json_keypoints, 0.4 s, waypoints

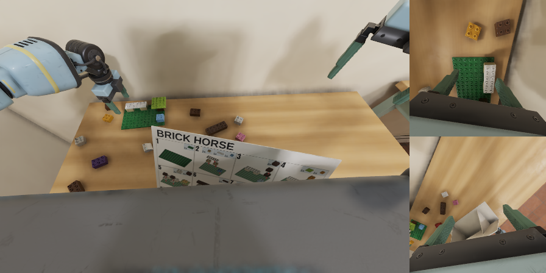R 400 -340 352, 0 0 -100, -65 -76 0, 110. L 628 327 87, 1 -1 -100, 99 -16 1, 83. Base. Head -3 60. Camera 181 -3 551, 50 -3 -87, -5 -100 0
{"right": {"points": [399.5, -339.8, 471.7, 442.0, -289.9, 351.9, 358.1, -389.2, 351.4]}, "left": {"points": [626.8, 328.1, 207.2, 678.4, 319.4, 87.6, 576.8, 335.4, 86.8]}, "base": [0.0, 0.0, 0.000], "head": [-0.052, 1.052]}

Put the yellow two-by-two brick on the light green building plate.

{"left": {"points": [610.0, 409.5, 191.2, 660.0, 393.1, 71.7, 561.8, 423.7, 70.7]}}
